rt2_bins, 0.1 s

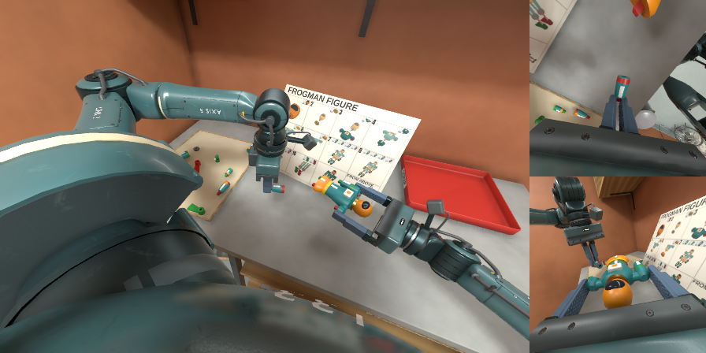R 441 148 154, -10 99 4, 100 10 0, 102. L 335 317 150, -1 4 -100, -75 -66 -2, 7. Base. Head 47 44. Camera 85 60 530, 49 53 -69, 73 -68 0

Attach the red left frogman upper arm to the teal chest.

0 128 128 128 128 128 128 42 136 112 133 127 129 97 255 128 128 128 128 128
